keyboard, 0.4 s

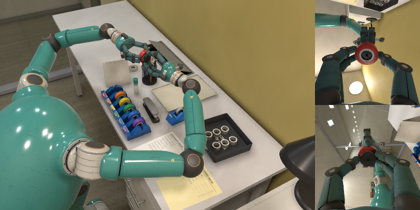R -39 694 1042, -72 -11 69, -10 99 6, 35, tips 0 -27 145, 12 26 147, -12 26 147. L -64 692 1067, 72 11 -69, 69 2 72, 44, tips 0 30 145, 12 -31 147, -12 -31 147. Base. Camera 985, 0 68 74, 100 0 0

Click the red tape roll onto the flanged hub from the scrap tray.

R> z28 thumb 0 -13 0 index 0 14 0 middle 0 13 0 L> x15 middle 0 1 -1
